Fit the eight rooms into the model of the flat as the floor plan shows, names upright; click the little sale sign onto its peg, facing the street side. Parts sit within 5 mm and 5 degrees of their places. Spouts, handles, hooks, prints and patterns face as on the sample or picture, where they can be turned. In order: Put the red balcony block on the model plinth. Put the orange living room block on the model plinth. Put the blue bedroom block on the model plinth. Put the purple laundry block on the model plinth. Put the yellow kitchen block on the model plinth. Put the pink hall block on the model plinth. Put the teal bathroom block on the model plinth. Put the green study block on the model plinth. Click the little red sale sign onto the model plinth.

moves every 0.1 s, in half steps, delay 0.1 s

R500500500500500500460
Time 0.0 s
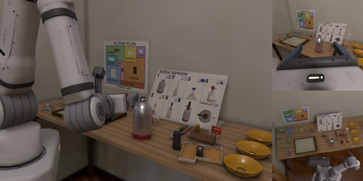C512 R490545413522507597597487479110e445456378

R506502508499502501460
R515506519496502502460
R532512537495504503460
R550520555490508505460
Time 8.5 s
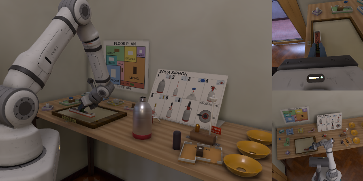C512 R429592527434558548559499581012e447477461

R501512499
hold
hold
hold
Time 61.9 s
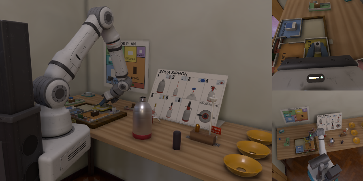C512 R453595566438565545559499581019e462476504

R498514501
R499512498
R499508496
R499508496
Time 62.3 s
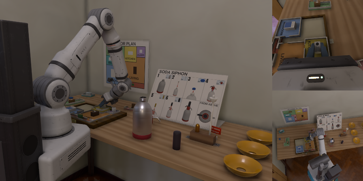C512 R452597567438565545558500581019e463477505

R499510498
R502512499
R506510498
R506508498
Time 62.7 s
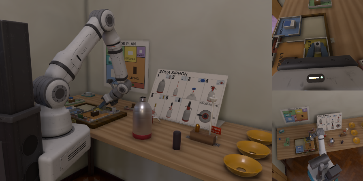C512 R452599566438565545558500581019e464478506

R504506499
hold
hold
R500500500498500501510
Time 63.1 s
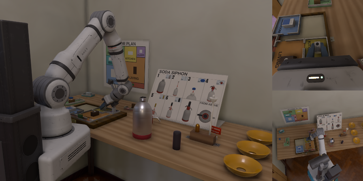C512 R453600566438564545559500581019e465479506

R500500500498500501509
hold
hold
hold
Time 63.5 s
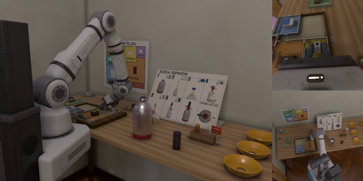C512 R453600566438564545559501581028e465480507

R500500500
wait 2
R500474500
R501450502500502500500
R506434511501508497500
R512442523499516498500
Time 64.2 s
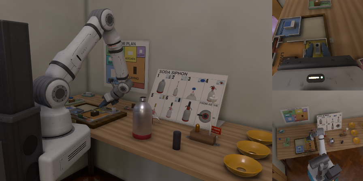C512 R453596566438565545559500581028e463477504

R522460539497526499500
R530478547497534497509
R536492549497538497500
R537496549497538497500
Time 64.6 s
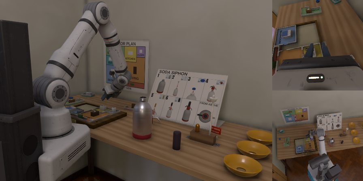C512 R458587574449567555574500568033e458471500

R540500544497538497500
R541502539497540497500
R542502532495540497500
R545502527495540497500
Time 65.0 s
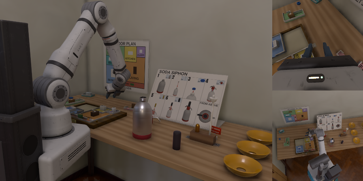C512 R465587582464569563587500549037e457471500

R548500524495538497500
R546502518495538497500
R549502515495538497500
R551502508495540497500
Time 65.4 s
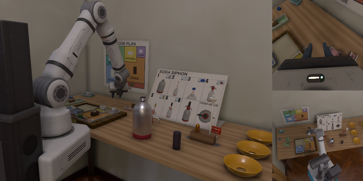C512 R474587587483571568597500524037e455471501

R554500503496540499500
R554500499496540499500
R557502494496538499500
R558504489496538499500
